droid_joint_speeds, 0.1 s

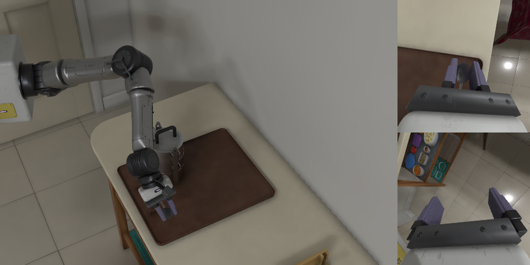R joints 78 22 -54 98 -95 88 11, 542 -8 198, 15 53 -83, 88 -46 -14, 94. L joints -40 125 14 86 -93 40 43, 593 593 111, 49 33 -81, 32 -93 -19, 27. Torso joints 169. Base. Camera 1509 548 1372, -70 11 -71, 15 99 0

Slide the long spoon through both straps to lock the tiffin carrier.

[0.00, 0.00, 0.00, 0.01, 0.00, 0.00, 0.01, 0.00, -0.09, -0.13, 0.37, -0.77, 0.83, 0.29, -1.09, 0.99, 0.000, 0.000, 0.000, 0.00]
